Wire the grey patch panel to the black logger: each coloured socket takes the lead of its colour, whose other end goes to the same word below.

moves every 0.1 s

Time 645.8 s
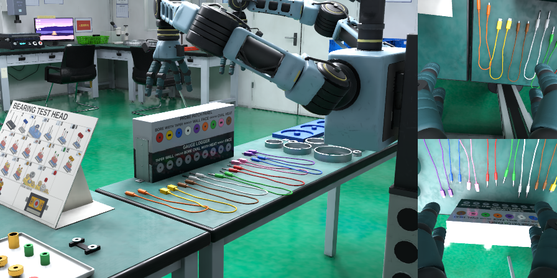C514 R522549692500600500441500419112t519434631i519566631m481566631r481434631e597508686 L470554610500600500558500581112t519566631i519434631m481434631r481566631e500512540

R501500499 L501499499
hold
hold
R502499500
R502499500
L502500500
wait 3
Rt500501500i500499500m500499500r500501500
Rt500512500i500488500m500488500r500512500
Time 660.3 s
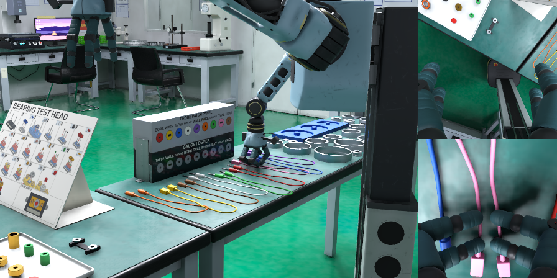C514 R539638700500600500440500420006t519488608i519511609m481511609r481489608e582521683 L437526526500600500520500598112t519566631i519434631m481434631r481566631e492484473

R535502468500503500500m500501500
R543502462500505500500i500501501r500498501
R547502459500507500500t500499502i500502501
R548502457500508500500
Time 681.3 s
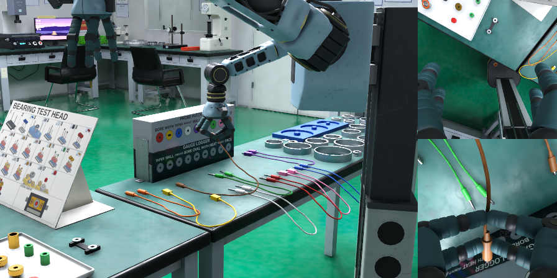C514 R505606671499600500405499469000t519494608i519506608m481510607r481489607e575522684 L438526525500600500520500598112t519566631i519434631m481434631r481566631e493484473

R532503563501484500500
R527514560502478500500
R521528553502473500500
R511543539502469500500
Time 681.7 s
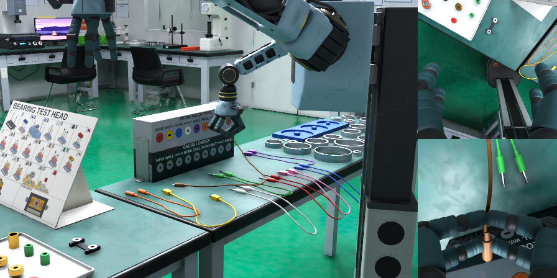C514 R514610691499600500414499449000t519494608i519506608m481510607r481489607e581517683 L438526525500600500520500598112t519566631i519434631m481434631r481566631e493484473

R502552525502468500500
R497551513501475501500
R495543506501484501500
R497528501
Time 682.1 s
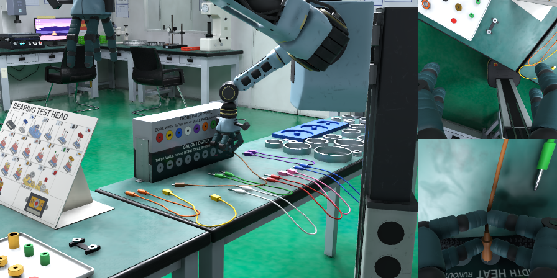C514 R514626698498600500433499426000t519494608i519506608m481510607r481489607e575525683 L437526526500600500520500598112t519566631i519434631m481434631r481566631e492484473

hold
hold
hold
hold
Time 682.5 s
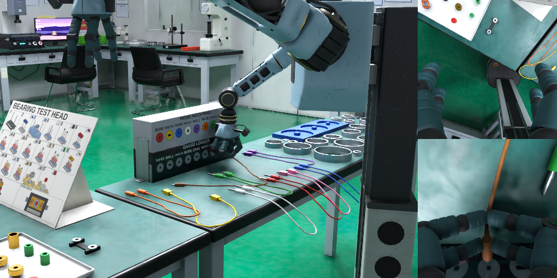C514 R514630698498600501435499424000t519494608i519506608m481510607r481489607e574527683 L438526525500600500520500598112t519566631i519434631m481434631r481566631e493484473

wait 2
R500499499
R498498500
R496498501501500499500
R495498502
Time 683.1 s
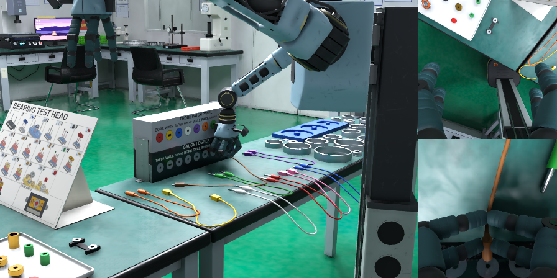C514 R513629699498600501435500424000t519494608i519506608m481510607r481489607e573528683 L438526525500600500520500598112t519566631i519434631m481434631r481566631e493484473

R495498503
R495499504500500500500e492501500
R495499504
R495499504
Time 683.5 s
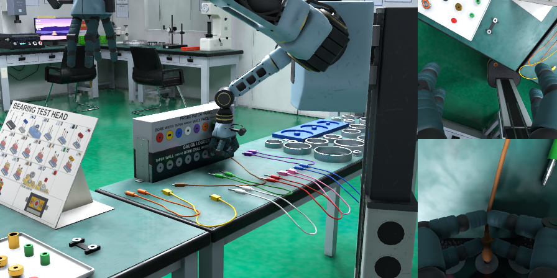C514 R511629700499600501434500424000t519494608i519506608m481510607r481489607e571528683 L437526525500600500520500598112t519566631i519434631m481434631r481566631e493484473

R495498504
R494498505
R493499505
R493499506
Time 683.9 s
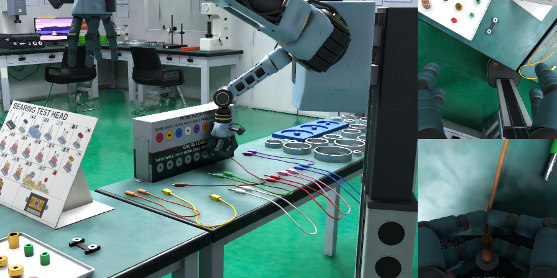C514 R510629701499600501434500424000t519494608i519506608m481510607r481489607e570529682 L438525525500600500520500598112t519566631i519434631m481434631r481566631e492484473

R492499506
R491499507
R492500506
R492500507
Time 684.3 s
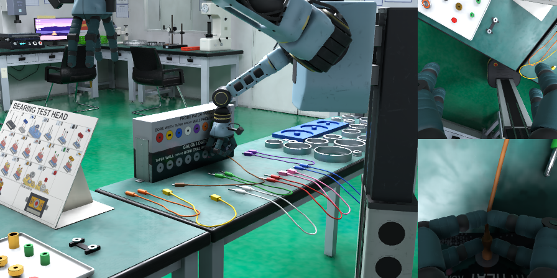C514 R509629702499600502434500424000t519494608i519506608m481510607r481489607e569530682 L438525525500600500520500598112t519566631i519434631m481434631r481566631e492484474

hold
R499500501
hold
hold
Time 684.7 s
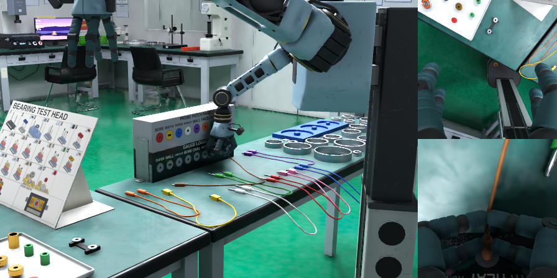C514 R509629702498600502434500424000t519494608i519506608m481510607r481489607e569530682 L438526525500600500520500598112t519566631i519434631m481434631r481566631e492484474

R498500501
R498500501
hold
Rt500510491i500485486m500486489r500515488
R498499500t500503496i500493493m500492495r500509494
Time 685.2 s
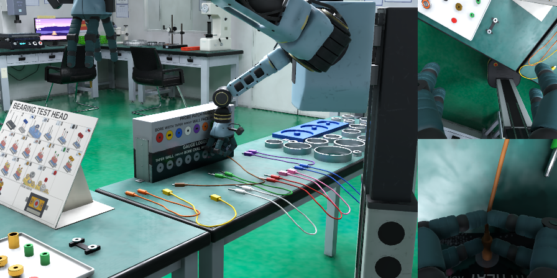C514 R509629702499600502434500425000t519494608i519506608m481510607r481489607e569529682 L438526525500600500520500598112t519566631i519434631m481434631r481566631e492484474

Rt500493500i500505499m500502501r500499500
R499500500t500490501i500510501m500506502r500495502
Rt500489502i500511502m500507502r500495502
Rt500494501m500506502r500496501
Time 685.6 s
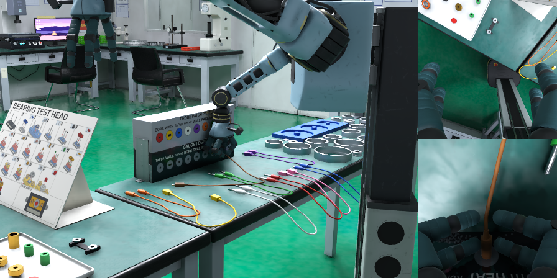C514 R509629702499600501434500424015t519484609i519515609m481516609r481484609e569529682 L437526526500600500520500598112t519566631i519434631m481434631r481566631e492484473

R502493496i500503501m500502501
R502480492i500501500r500499500
R498472483500497500500t500499500i500502500m500501500r500498500
R490472468500492500500r500499500
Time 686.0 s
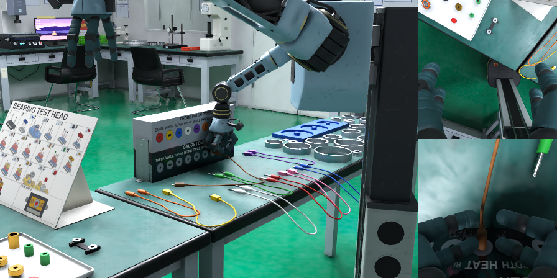C514 R508624699499600501436500423019t519482609i519517609m481517609r481482609e571527683 L438526525500600500520500598112t519566631i519434631m481434631r481566631e493484473

R482480455500487500500t500499500
R476490447499482499500
R474497446499480499500
R474501448499478499500
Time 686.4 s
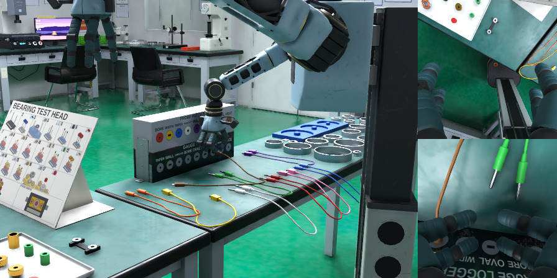C514 R501620682499600501452500412021t519482609i519519609m481518609r481482609e569528683 L437526525500600500520500598112t519566631i519434631m481434631r481566631e493484473

R476503450499478500500
R477505451499478500500
R477506451499478500500
R476507450500478500500e468517489
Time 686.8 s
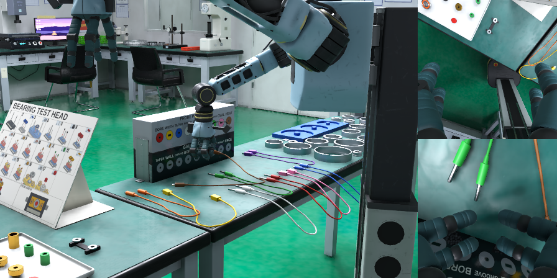C514 R492622667500600500476500403021t519482609i519519609m481518609r481482609e562533681 L438526525500600500520500598112t519566631i519434631m481434631r481566631e493484473

R475507449500479500500e466516487
R476507449500480500500
R478506453500483500500
R481505459500488500500
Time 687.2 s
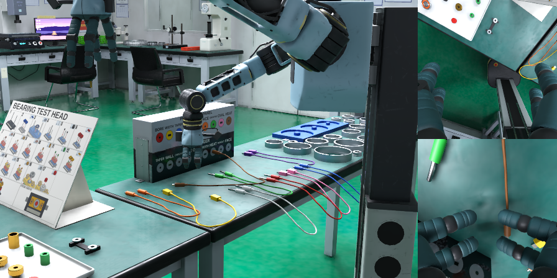C514 R484625651500600500497500400021t519482609i519519609m481518609r481482609e551538677 L437526525500600500520500598112t519566631i519434631m481434631r481566631e493484473

R486504470500492500500
R492502482
hold
hold
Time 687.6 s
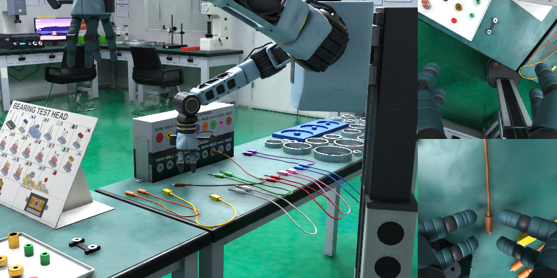C514 R481625644500600500502500400021t519482609i519519609m481518609r481482609e546541673 L437526525500600500520500598112t519566631i519434631m481434631r481566631e493484473

hold
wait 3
R502500501
hold
hold
